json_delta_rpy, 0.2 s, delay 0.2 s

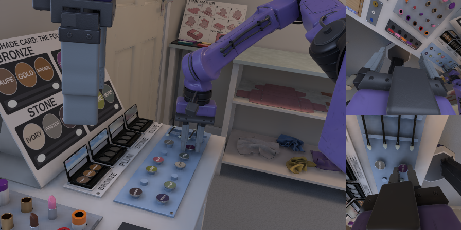R 295 -424 20, 0 0 -100, -99 14 0, 25. L 514 0 294, 0 0 -100, 0 -100 0, 94. Base. Camera 480 336 409, -16 -92 -37, -99 13 10

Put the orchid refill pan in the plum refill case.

{"right": {"position": {"x": 0.0, "y": -0.1, "z": 0.9}, "rotation": {"roll": 0.0, "pitch": 0.0, "yaw": 1.7}, "grip": 0.42}}
